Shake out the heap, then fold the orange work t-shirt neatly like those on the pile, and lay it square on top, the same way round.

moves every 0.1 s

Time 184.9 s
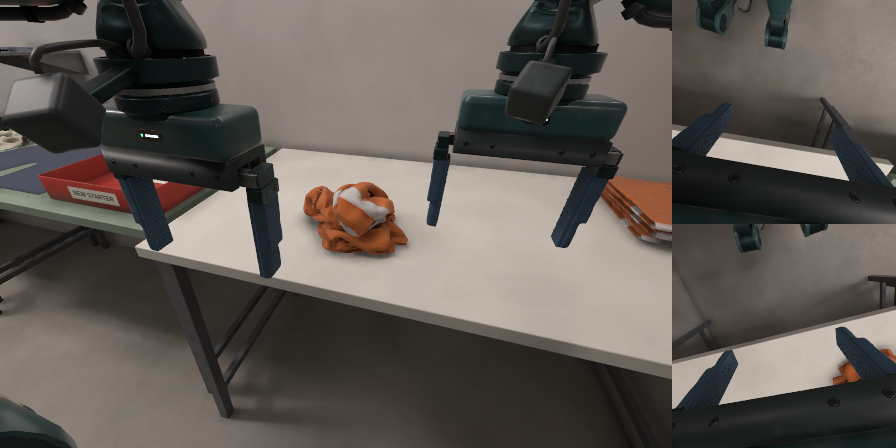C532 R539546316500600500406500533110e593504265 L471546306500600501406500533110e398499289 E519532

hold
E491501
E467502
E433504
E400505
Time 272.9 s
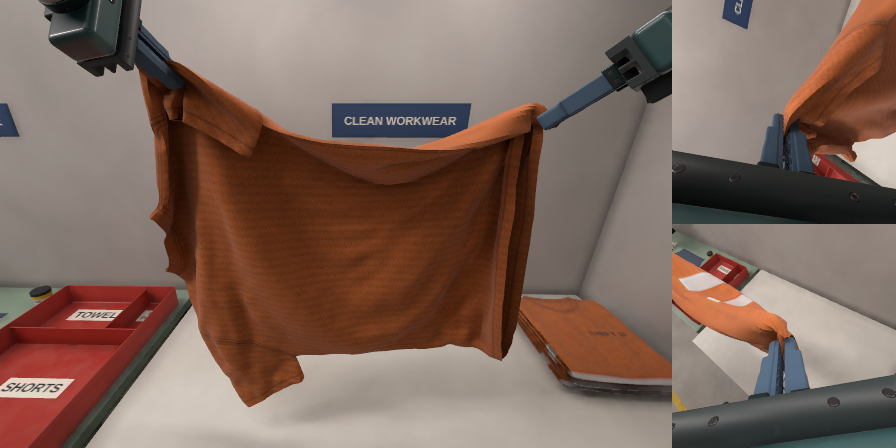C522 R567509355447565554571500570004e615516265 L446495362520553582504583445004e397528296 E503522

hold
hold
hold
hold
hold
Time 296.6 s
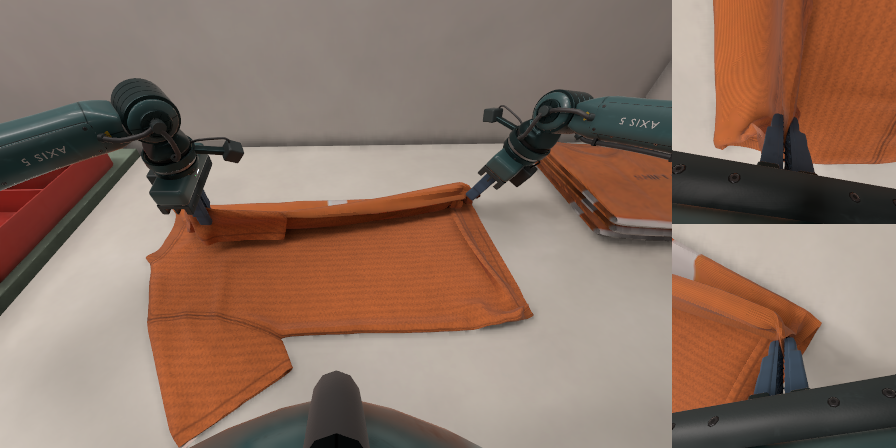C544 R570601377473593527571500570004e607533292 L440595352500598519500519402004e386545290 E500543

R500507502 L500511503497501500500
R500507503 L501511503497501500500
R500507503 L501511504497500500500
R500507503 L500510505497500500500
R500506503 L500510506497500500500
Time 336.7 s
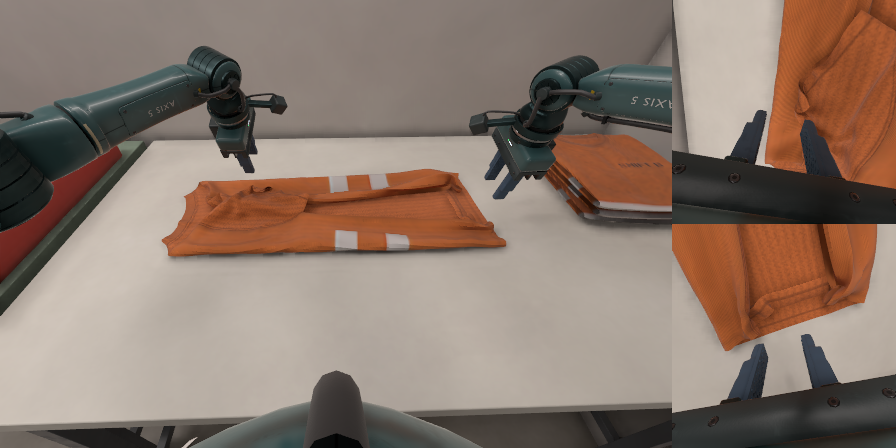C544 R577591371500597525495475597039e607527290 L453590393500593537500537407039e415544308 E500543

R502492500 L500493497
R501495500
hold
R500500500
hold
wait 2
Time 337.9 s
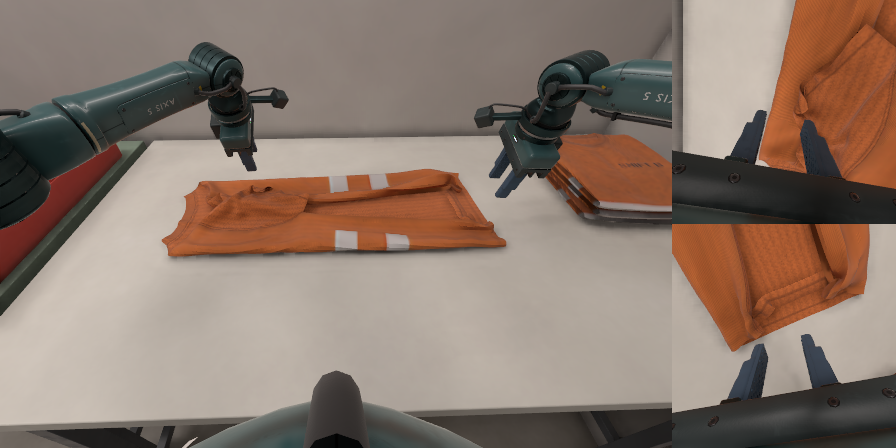C544 R578590370499597525506475597039e609526288 L454588393499592539513539409039e415543308 E500543

R501501495500512504500 L505501500502486495500
R501501494499514505500 L505501500502484495500
R500501493499514505500 L505501500502483495500
R501501493500514506500 L505501500503483495500
R501502493500515506500 L505501500503483495500
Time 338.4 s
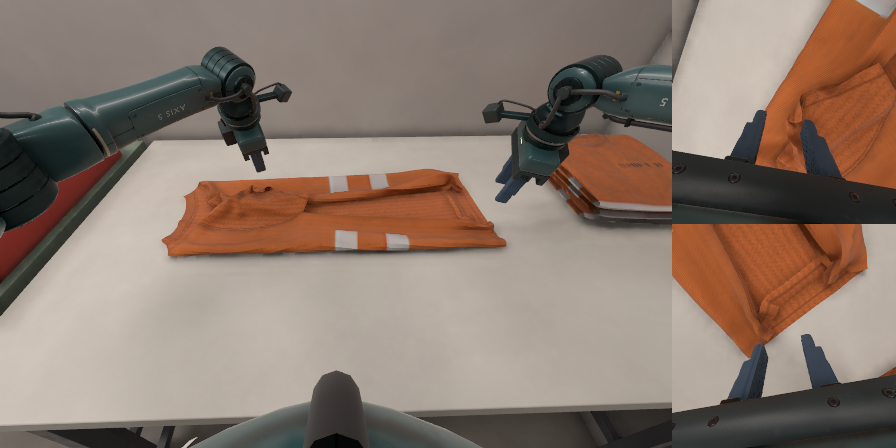C544 R578590366495597525533478592039e612527285 L456589393496591542543540419039e416544309 E500543

R500502493500515506500 L505501501503483494500
R501501494500514505500 L505502501503483494500
R501501494500514505500 L505502500503483495500
R501501493499515506500 L505501500502482495497
R501502493499515506500e505498493 L506501500502482494500
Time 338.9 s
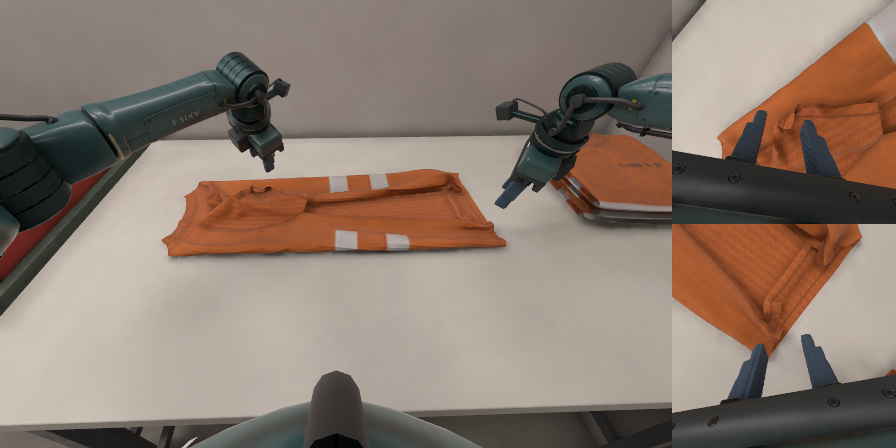C544 R578591363492596526559484579039e615528282 L459590394491589544570537439036e419545309 E500543

R501501493500515505500 L505501500503483494500
R500501493500514505500 L505502499503483495500
R501502493500514506500 L505501500503483495500
R501502494500515506500 L505501500502483495500
R501501494500515505500 L504501500502482494500
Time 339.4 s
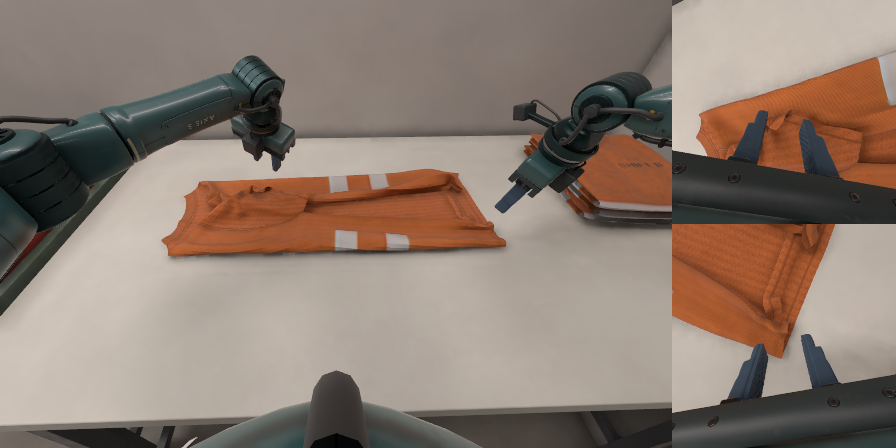C544 R579592359490595528579491560039e618528278 L462590393486588544589531466036e422546310 E500543

R500501494499514505500 L505501500503482494500
R501501493499514506497 L505501500503483495500
R501501493500515506500 L505501500503483495500
R501501493500515505500 L505502499503483495500
R501502494500515505500 L505502500503483495500
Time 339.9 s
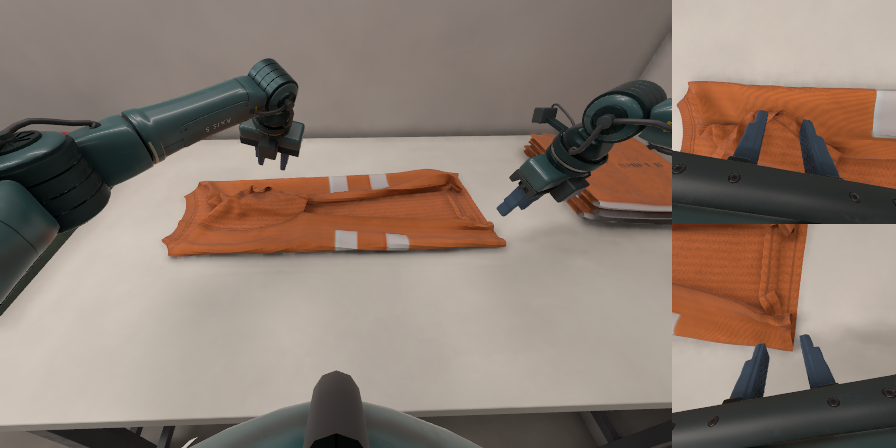C544 R579592356488594531593500537036e621529274 L464591393480588544597523498036e427547311 E500543

R501501494500514506500 L505501500502483494497
R501501494500514506500 L505501499502483494500
R500501494500513505500e503498494 L505501499502484495500
R500501495499511504500 L504502500502487496500
R501501496500509503500 L503501500502490497500
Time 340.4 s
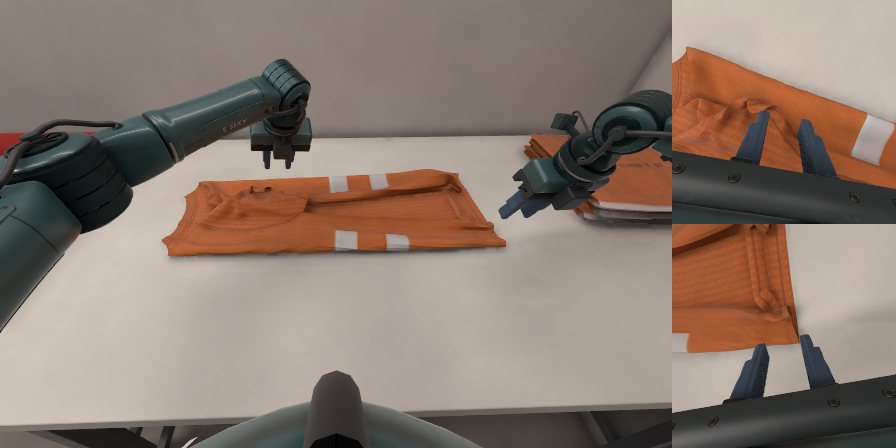C544 R580593353487593533599509514036e623529270 L467592393477588541596513526033e432547312 E500543

R501501497500507502500 L502501500501492498500
R501500498500505502500 L502500500501494498500
R500500499
hold
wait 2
R499500500
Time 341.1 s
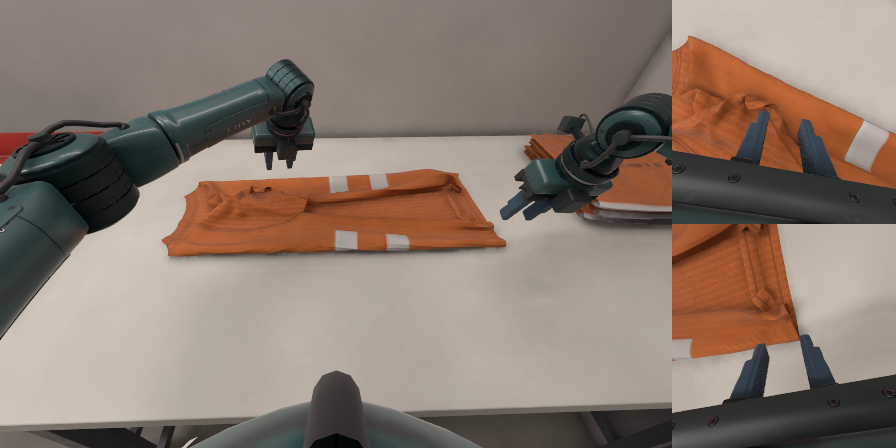C544 R580593352487593534599511508036e624529269 L467592393476588540594511533033e434548312 E500543

R496500501500499500500 B501499497
R491500503 B501497494
R488500504500498500500 B501496491
R484500505500498500500 B501495489
R480500506500497500500 B502494486
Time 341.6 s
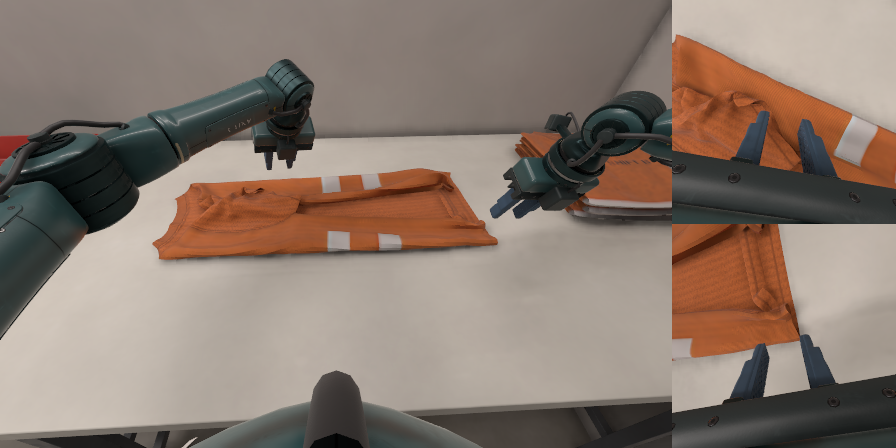C544 R575593353486593534599511511036e622529272 L467592393476588540594511533033e434548312 E500543

R477500507500496500500 B502492483
R475500507500496500500 B502491481
R473500507500496500500 B502491480
R469500508500496500500 B502491478
R468500507500496500500e482493519 B502490477
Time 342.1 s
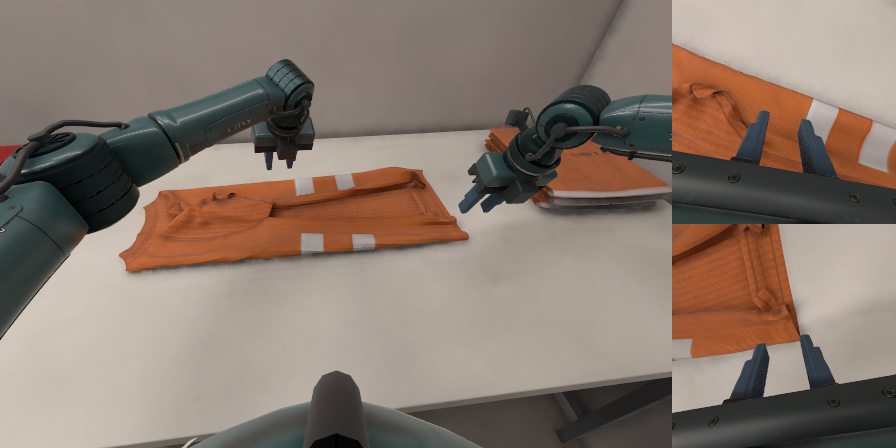C544 R561593357484593532598511518036e615527281 L467592393476588540594511533033e434547312 E500543

R468500506500495500500e482493518 Le500497500 B503489477
R469499506500495500500e482495517 B503489477
R468500506500496500500 B502490477
R468500505500496500500 B502490478
R470499504501496501500 B502491479
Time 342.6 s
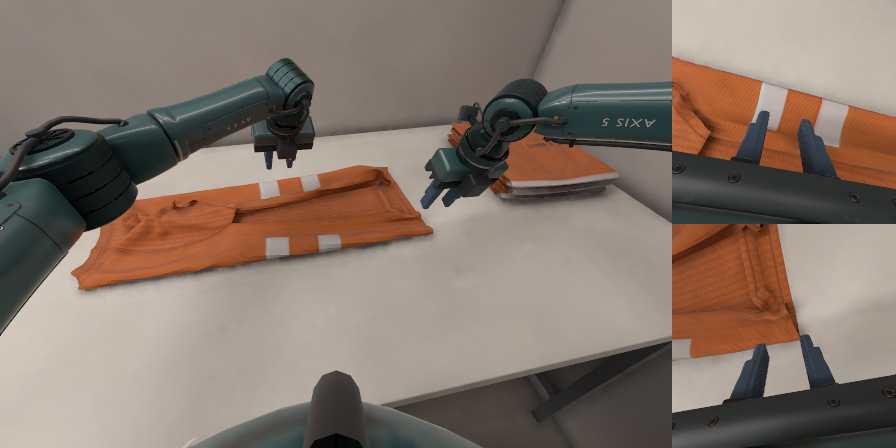C544 R544593360482593531596510526036e605524291 L467592393476588540594511533033e434547312 E500543

R472500504500496501500 B502491480
R475501503500496500500 B502492482
R478500502500497500500 B502493485
R482499501500498500500 B502494487
R485499501500498500500 B501495489
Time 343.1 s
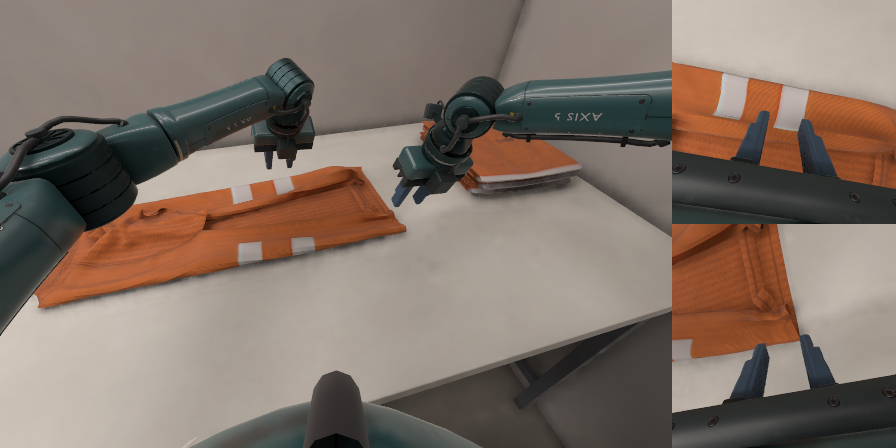C544 R531593362479593530594511531036e597524297 L467592393476588540594511533033e434547312 E500543

R490500501 B501497492
R494501500500499500500 B501498495
R496500500
hold
R498500499 B500499501
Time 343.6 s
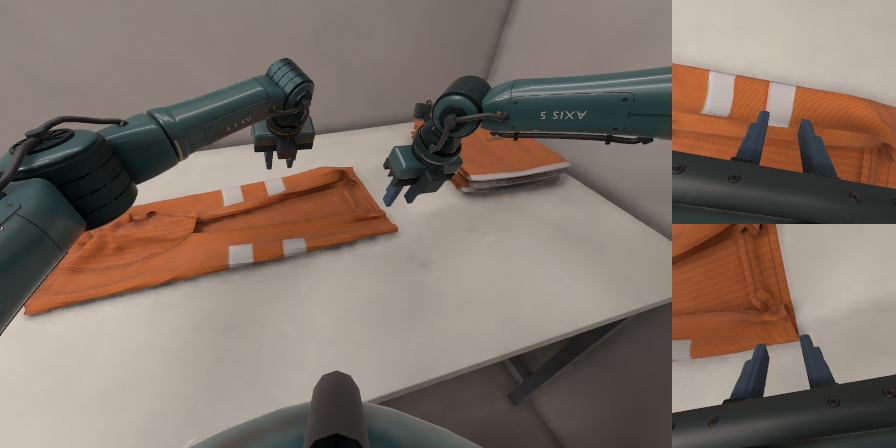C544 R528593362479593529594511533036e595524298 L467592393476588540594511533033e434547312 E500543

R497500498 B501497500
R496500498 B502495500
R495500498 B503494500
R493500497 B504493500
R492500496 B504493500
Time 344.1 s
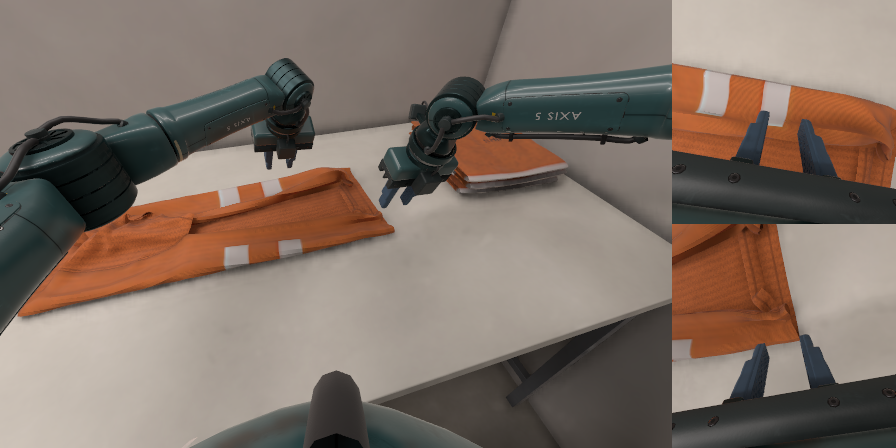C544 R525593361479593529594511533036e594524299 L467592393476588540594511533033e434547312 E500543

R491500496 B505492500
R490500495e494495502 B505491499
R489500495 B506489499
R489500494 B506488500
R488500493 B506487500
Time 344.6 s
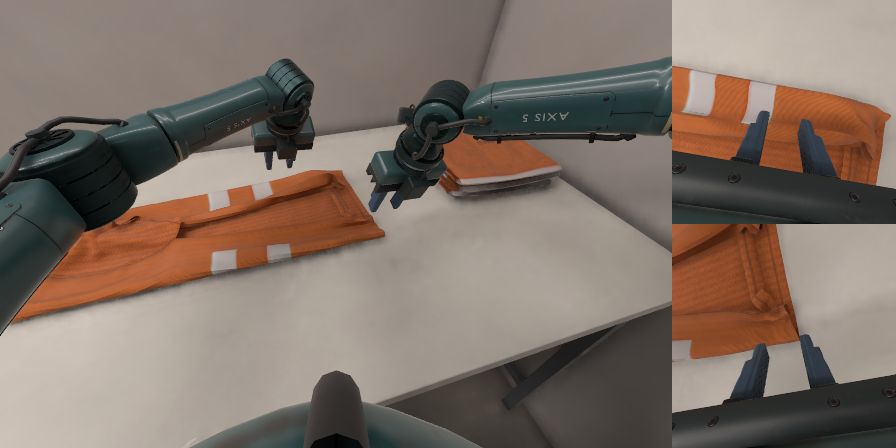C544 R520593358479593529594511533036e591522300 L467592393476588540594511533033e434547312 E500543

R487500494 B506487500
R486499493 B507487500
R485500493 B508486500
R486500493 B508486499
R486500492 B507485499
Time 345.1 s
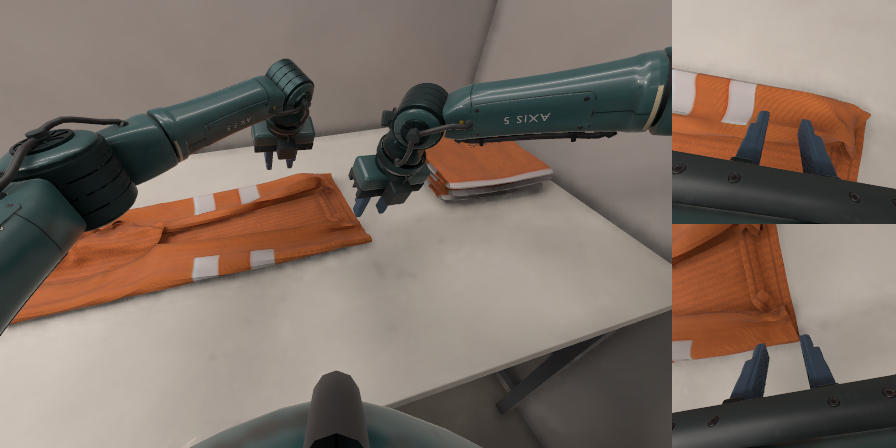C544 R512593354479593529594511533036e587521302 L467592393476588540594511533033e434547312 E500543

R485500492 B507485500
R484500492 B508485500
R484500492 B509485500
R485500492 B508485500
R485500492 B508485500
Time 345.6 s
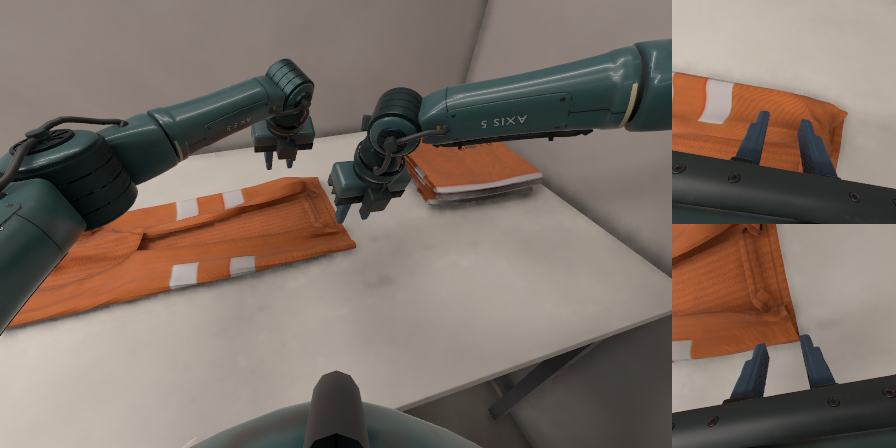C544 R505593350479593529594511533036e582520304 L467592393476588540594511533033e435547313 E500543

R485500493 B507485499
R485500493e488495502 B508485499
R486500493 B507486500
R486499493501499500500 B507487500
R487499494 B507487500
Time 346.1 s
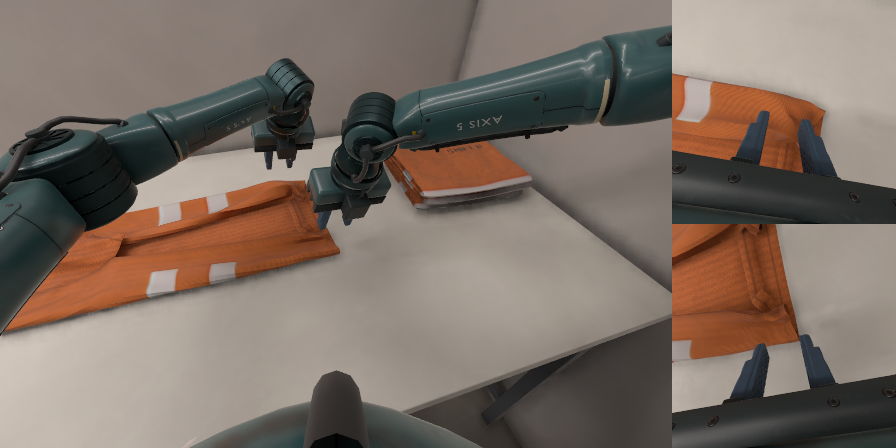C544 R497593347479593529594511533036e576518305 L467592393476588540594511533033e434547313 E500543

R487499494 B507488500
R488500494 B506488500
R489500494 B505489499
R490500495 B505490499
R492500496 B505491500
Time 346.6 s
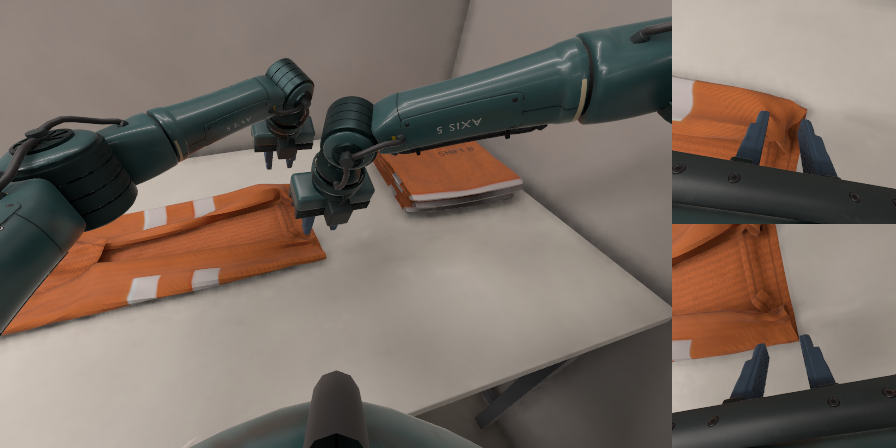C544 R490593343479593530594511534036e570518306 L467592393476588540594511533033e434547312 E500543

R492501496 B504492500
R493500496 B503493500
R494500497 B503495500
R496500498 B503496500
R497500499 B502497500
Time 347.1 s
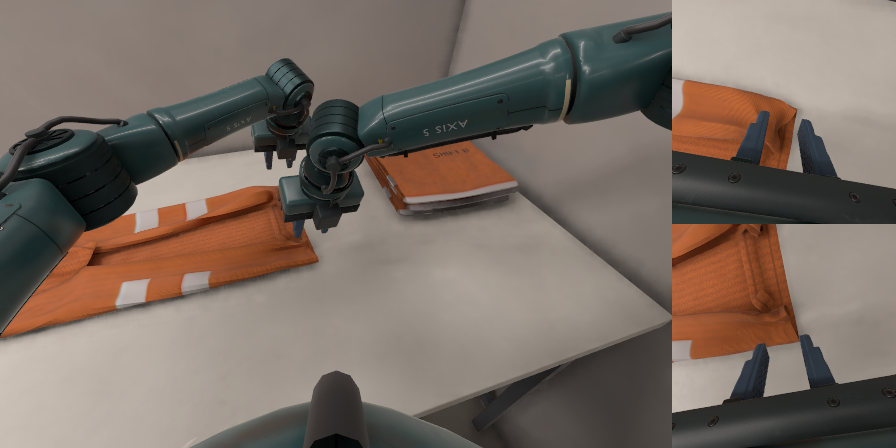C544 R487593341479593530594511534036e568517306 L467592393476588540594511533033e434547312 E500543

R498500499
B500499500
hold
hold
R499505501 L500505501
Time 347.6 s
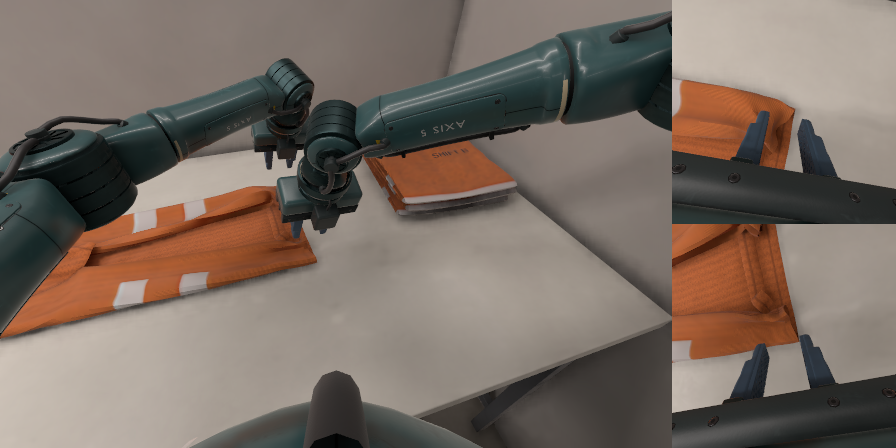C544 R486593341479593530594511534036e567517306 L467592393476588540594511533033e434547312 E500543

R498511502 L500512502500500500503
R498517503 L501519504
R497521503 L501521505
R497523503 L500522505501499500500
R497522503 L499523504
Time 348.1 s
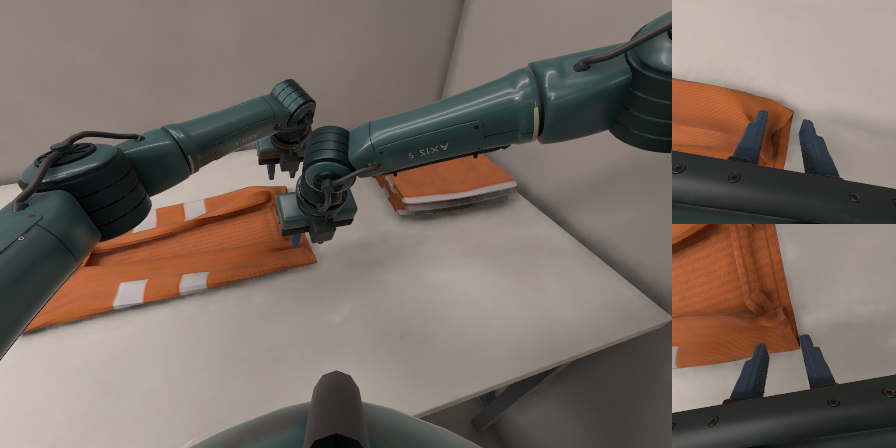C544 R485601343479593530594511534036e564523308 L468600395476588540594511533036e436551312 E500543

R498522503 L499524504
R498522503 L499522504
R498518503 L499519504
R498514502 L499514503
R499508501 L499508501
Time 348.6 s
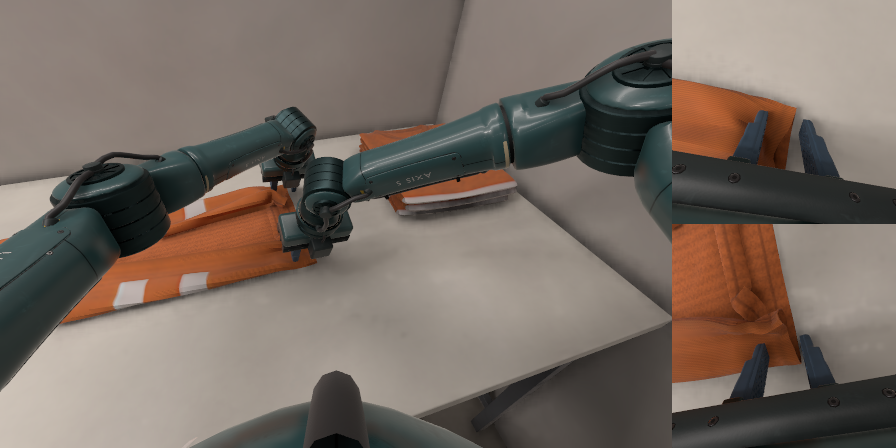C544 R484612344479593529594511534036e562529310 L467612397476588540594510534036e440556312 E500543

R500503500
hold
R500502500500500500495 L500501501500500500494
hold
hold
